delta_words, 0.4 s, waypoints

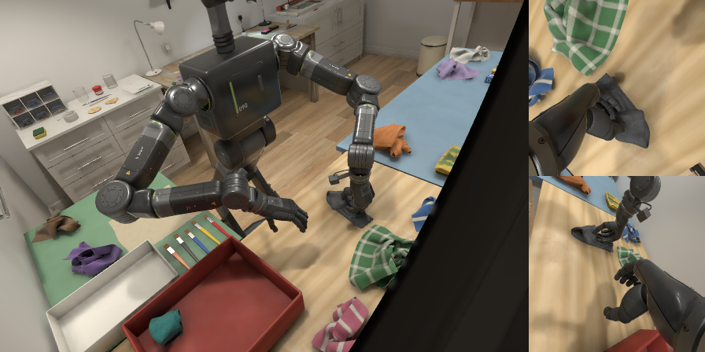R -51 701 595, 5 100 0, 99 -5 14, 59, tips 15 10 124, 21 84 125, 4 84 125, -13 85 122, -27 87 110. L 152 784 738, -32 77 55, -40 -64 66, 20, tips 15 -29 124, 21 -64 125, 4 -64 125, -13 -65 122, -28 -66 109. Base. Camera 1619, -11 64 76, 99 17 0

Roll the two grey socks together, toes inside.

R right 0 tipaway 0 close 1t500500500i500500500m500500500r500500500l500500500 L right 3 near 4 tipnear 17 tipright 10 open 6t500505500i500496500m500497500r500495500l501495500 B500500500
